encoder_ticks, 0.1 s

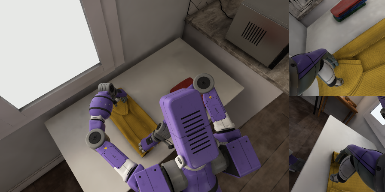R joints 143 7 -116 130 -116 39 -134, 289 101 31, 5 -15 -99, 2 99 -15, 44, tips 16 17 124, 21 77 125, 4 77 125, -13 77 122. L joints 116 33 -82 63 97 -72 -44, 631 170 37, -7 24 -97, -32 92 25, 44, tips 15 -17 124, 21 -77 125, 4 -76 125, -13 -77 121. Torso joints 308. Base. Camera 46 231 1114, 46 -18 -87, -38 -93 -1
3673,2133,726,3530,729,2488,519,44,16,17,124,21,77,125,4,77,125,-13,77,122,3364,2429,1113,2768,3157,1224,1546,44,15,-17,124,21,-77,125,4,-76,125,-13,-77,121,308,0,0,2048

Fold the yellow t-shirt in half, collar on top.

3676,2152,717,3542,727,2484,509,44,15,17,125,22,77,125,4,76,125,-12,76,121,3364,2414,1114,2758,3154,1225,1551,44,15,-18,124,21,-77,125,4,-77,125,-13,-76,122,308,0,0,2048
